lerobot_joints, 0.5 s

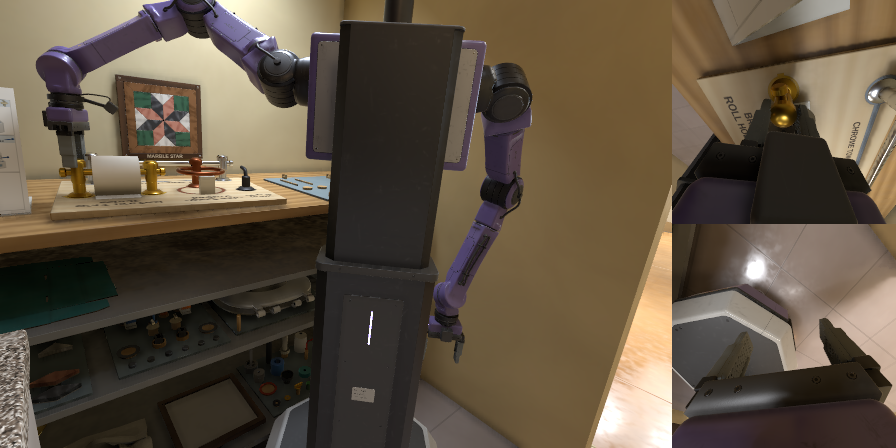R joints 38 22 40 62 -147 -25 118, 199 -242 420, 0 0 -100, 0 -100 0, 94. L joints 150 48 -96 86 62 -67 6, 17 740 958, 0 0 -100, 94 34 0, 37. Torso joints 761. Base. Camera -774 34 1082, 96 7 -27, 10 -99 7
{"right_j1.pos": 38.3, "right_j2.pos": 22.4, "right_j3.pos": 39.6, "right_j4.pos": 62.2, "right_j5.pos": -147.1, "right_j6.pos": -25.1, "right_j7.pos": 117.7, "right_grip.pos": 100, "left_j1.pos": 149.7, "left_j2.pos": 47.7, "left_j3.pos": -96.4, "left_j4.pos": 86.5, "left_j5.pos": 61.5, "left_j6.pos": -67.1, "left_j7.pos": 6.0, "left_grip.pos": 39, "t1.pos": 761.2, "forward.pos": 0.0, "left.pos": 0.0, "turn_left.pos": 0.0}

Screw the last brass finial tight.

{"right_j1.pos": 38.3, "right_j2.pos": 22.5, "right_j3.pos": 39.7, "right_j4.pos": 62.4, "right_j5.pos": -147.3, "right_j6.pos": -25.2, "right_j7.pos": 117.8, "right_grip.pos": 100, "left_j1.pos": 147.8, "left_j2.pos": 48.2, "left_j3.pos": -96.6, "left_j4.pos": 86.3, "left_j5.pos": 64.2, "left_j6.pos": -68.8, "left_j7.pos": 24.8, "left_grip.pos": 55, "t1.pos": 761.1, "forward.pos": 0.0, "left.pos": 0.0, "turn_left.pos": 0.0}
